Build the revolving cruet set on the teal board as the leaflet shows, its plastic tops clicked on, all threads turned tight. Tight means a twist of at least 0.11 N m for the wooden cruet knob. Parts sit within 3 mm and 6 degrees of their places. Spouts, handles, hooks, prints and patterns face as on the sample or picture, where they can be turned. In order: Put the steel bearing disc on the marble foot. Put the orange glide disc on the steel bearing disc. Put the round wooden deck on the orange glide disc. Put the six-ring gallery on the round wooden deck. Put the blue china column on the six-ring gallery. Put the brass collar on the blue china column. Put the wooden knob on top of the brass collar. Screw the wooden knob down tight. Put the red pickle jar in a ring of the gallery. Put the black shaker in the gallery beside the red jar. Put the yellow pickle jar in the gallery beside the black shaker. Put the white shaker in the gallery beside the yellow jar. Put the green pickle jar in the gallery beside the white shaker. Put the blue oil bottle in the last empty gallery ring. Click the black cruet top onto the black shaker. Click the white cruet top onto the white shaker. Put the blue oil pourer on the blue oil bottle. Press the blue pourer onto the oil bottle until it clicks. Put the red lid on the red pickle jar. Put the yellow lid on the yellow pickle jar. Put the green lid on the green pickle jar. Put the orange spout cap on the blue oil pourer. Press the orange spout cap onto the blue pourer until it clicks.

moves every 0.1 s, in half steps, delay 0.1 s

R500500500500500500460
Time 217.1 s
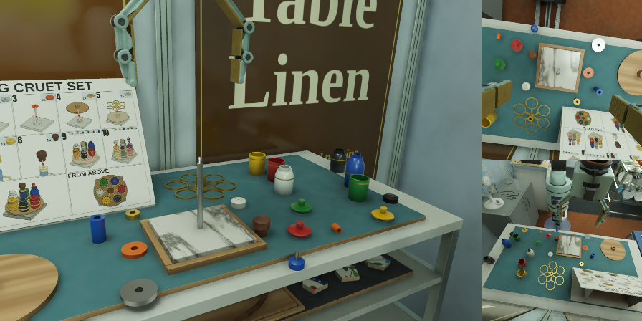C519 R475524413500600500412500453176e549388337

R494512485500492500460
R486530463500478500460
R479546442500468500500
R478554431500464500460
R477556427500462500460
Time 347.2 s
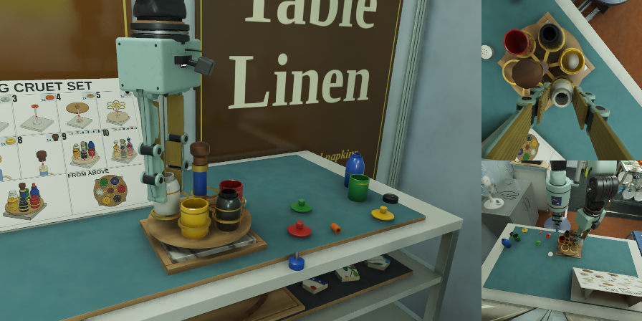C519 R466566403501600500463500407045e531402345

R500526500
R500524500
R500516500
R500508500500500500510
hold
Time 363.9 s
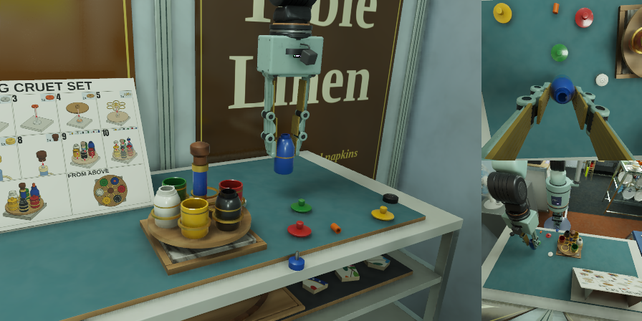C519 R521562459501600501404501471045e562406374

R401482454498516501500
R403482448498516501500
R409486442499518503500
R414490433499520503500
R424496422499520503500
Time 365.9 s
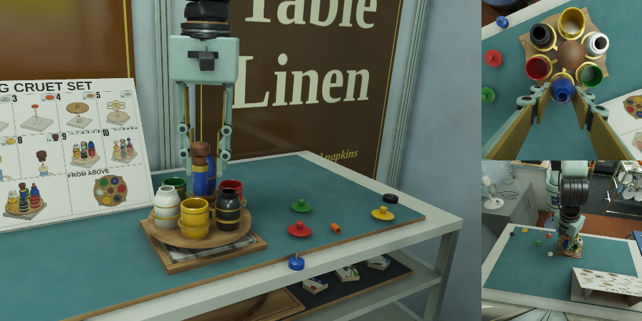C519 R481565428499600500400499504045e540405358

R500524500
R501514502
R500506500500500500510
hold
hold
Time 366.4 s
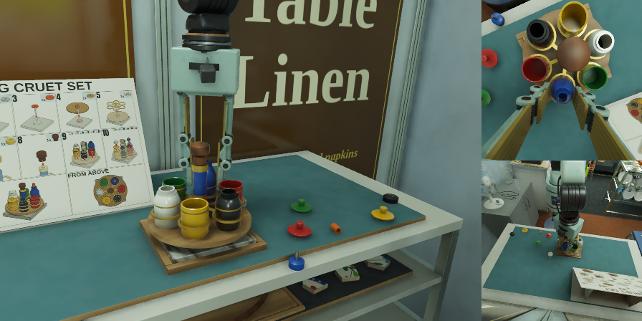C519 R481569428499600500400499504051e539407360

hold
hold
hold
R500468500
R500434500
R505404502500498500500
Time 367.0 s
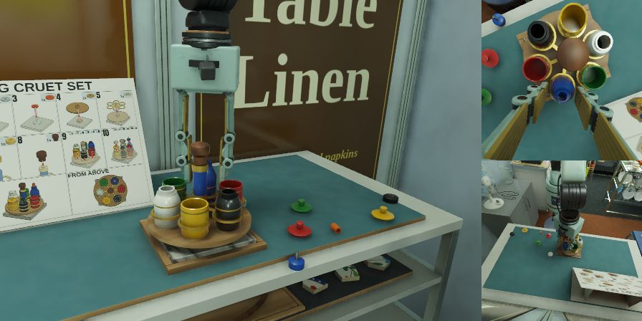C519 R481566428499600500400499504055e539406359

R515406504499494498495
R549434513499492498500
R584468522499490498500
R605504530498490501500
R605516530497492499500
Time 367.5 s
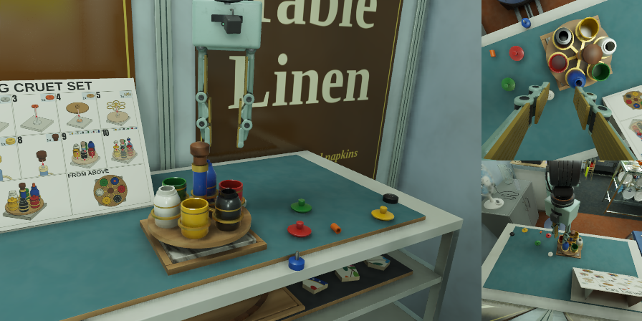C519 R492550431499600501400499497050e549397354

R603526527499492498500
R602530528501492497500
R603530527501492497500
R602530528500492496500
R602530528500492496500
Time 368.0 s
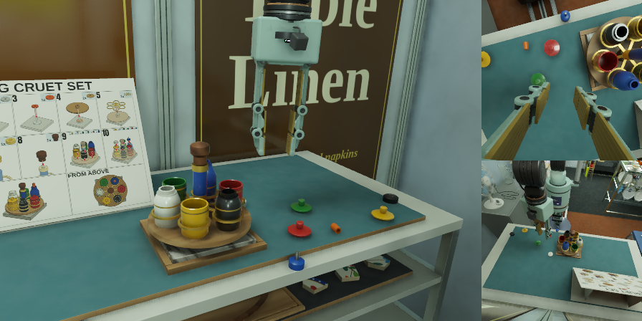C519 R519556439498600500401498490050e563395360

R602532528501492497500
R604530529501492497500
R603530527501492497500
R600532528501492497500
R600530528501492497500
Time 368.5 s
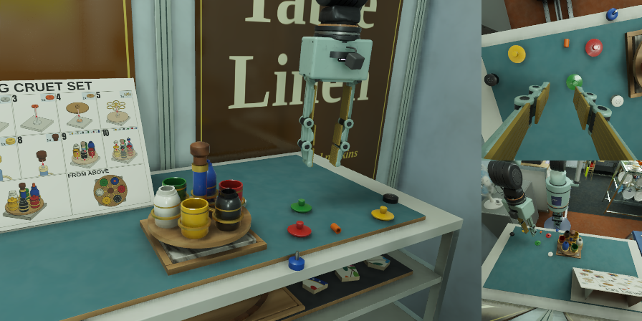C519 R545564446498600500402498482050e575396367

R602530528500494496500
R602530528500494496500
R602532528501494497500
R602534528503494497500
R602534528503494497500
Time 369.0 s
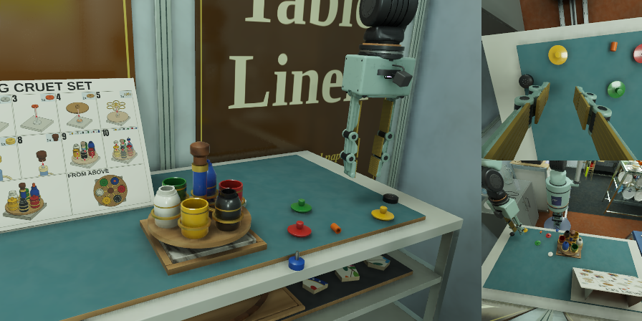C519 R571572454498600499403498476050e588400376

R593536527503492497500
R572536521501492497500
R547530512501492497500
R520518506
R505510502
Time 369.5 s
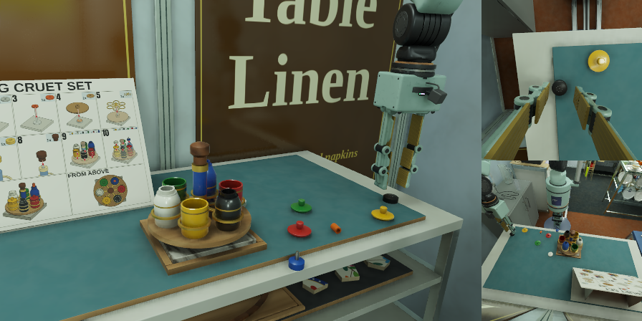C519 R590581459499600499405498469050e600405384

hold
hold
hold
hold
R501522502
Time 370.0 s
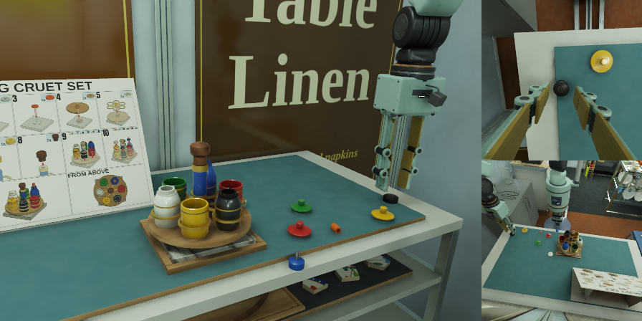C519 R590581459500600500405500469050e599406385

R503540501
R503546501
R500530500
R500514500
hold
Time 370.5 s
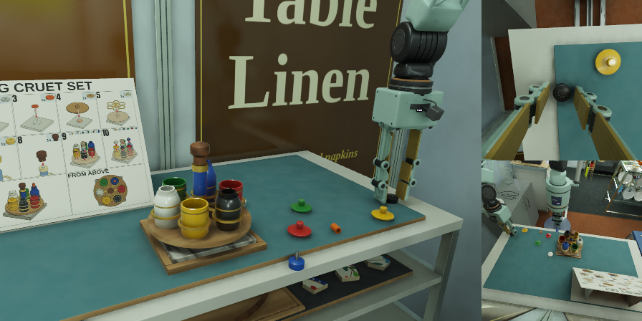C519 R590590459500600500405500469050e599410389

R500498500
R500500500500500500478
hold
hold
hold
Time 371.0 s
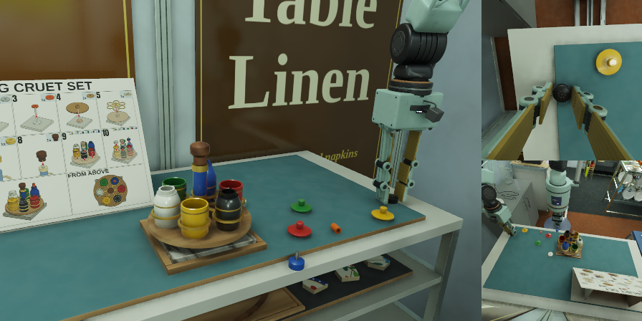C519 R590590459500600500405500469034e599411389

hold
hold
R500500500500500500493
R500500500500500500504
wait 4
R485474491
R466448478
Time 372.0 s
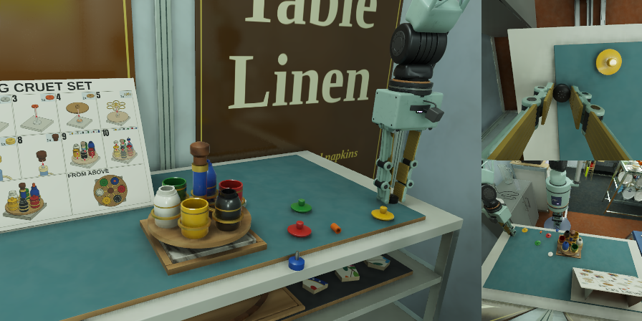C519 R590590459500600500405500469033e599410389

R441436456
R422450442
R411460436
R408462433
R408466433
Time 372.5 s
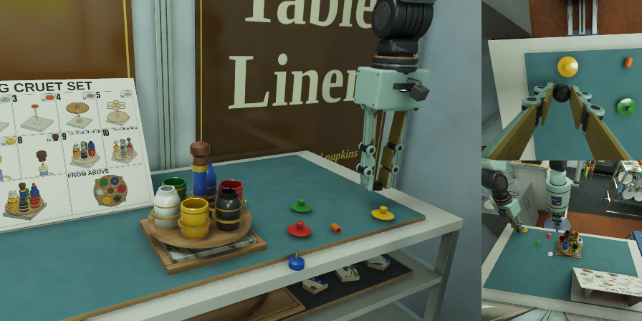C519 R573576446501600501405501470033e590399376

R407468432
R407468432
R405468432
R405468432
R407470432
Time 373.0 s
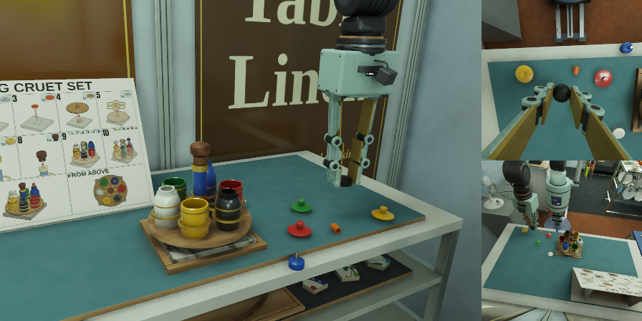C519 R549567429501600501405501470033e578391362

R407468432
R407470432
R404470435
R403472438
R397476445
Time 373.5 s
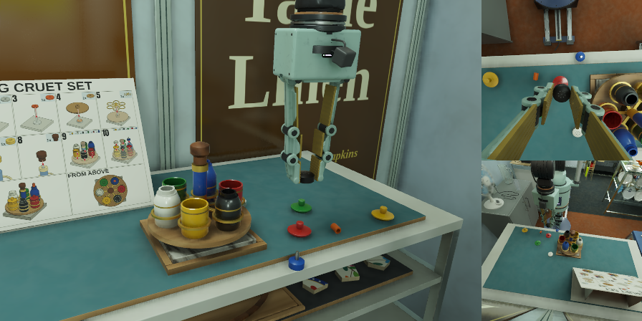C519 R526559412501600501405501469033e567385347

R392480453
R387490466
R386502480
R410516489
R439522496
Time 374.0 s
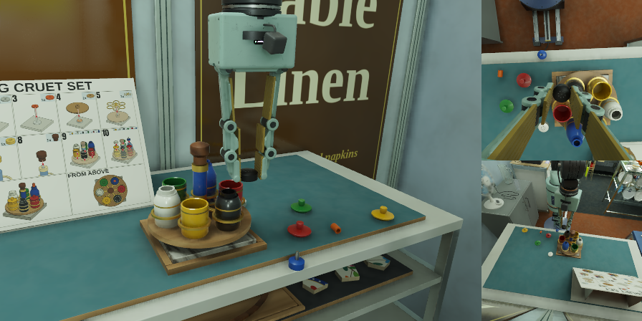C519 R498556402502600500405502469033e554387340

R471518499
R489512500
hold
hold
hold
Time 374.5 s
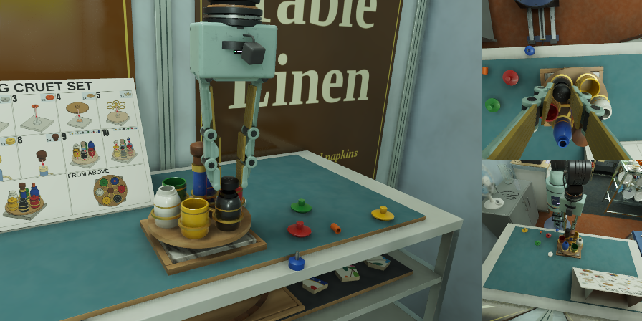C519 R493560402500600500405499469033e549390342

R500510500
R500518500
R500522500
R500518500
R502516499
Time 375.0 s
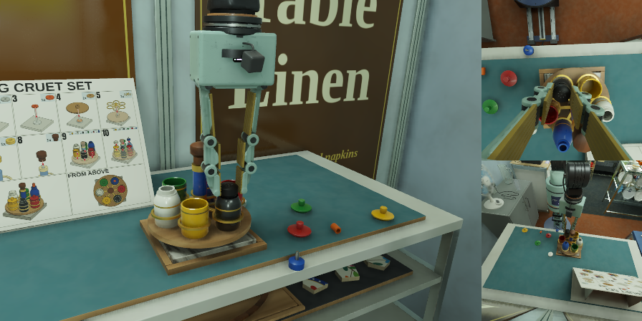C519 R493563402500600500405500469033e547391343

R502516499
R502518499
R500522500
R500522500
hold
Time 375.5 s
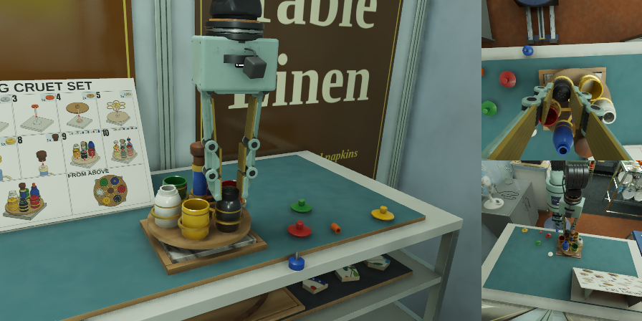C519 R493564401499600500405499470033e547392344

hold
R498512501
R498502501
R498494501
R498488501
R498490501
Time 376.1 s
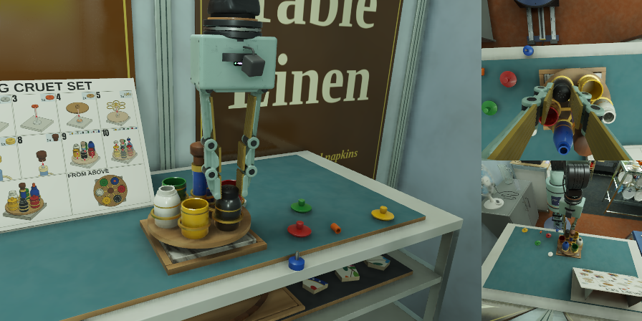C519 R493563402500600500405500469033e547392343

hold
R500498500
hold
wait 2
R502504499
R504508498
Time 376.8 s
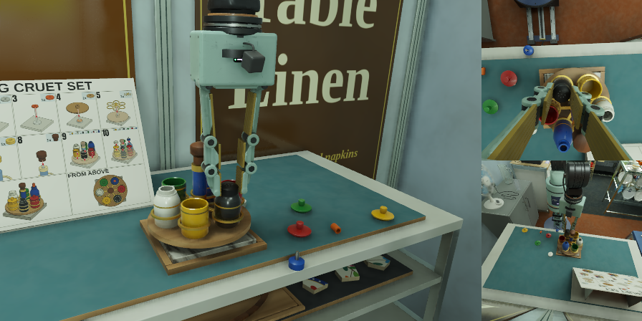C519 R493562402500600500405500469033e547391343

R502508499
R500504500502500499510
hold
R500502500500500500500
hold
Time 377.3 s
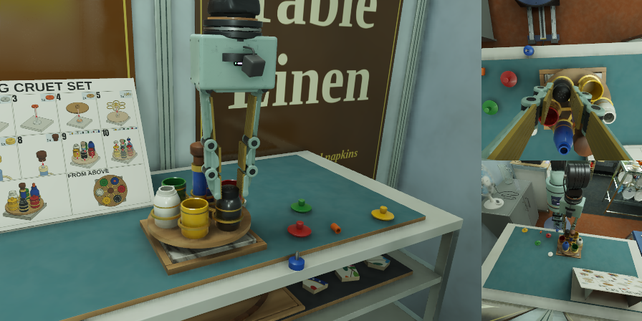C519 R493564401500600500405500469040e547391343

hold
hold
R500466500
R503432501500502500500
R516408512500514500500
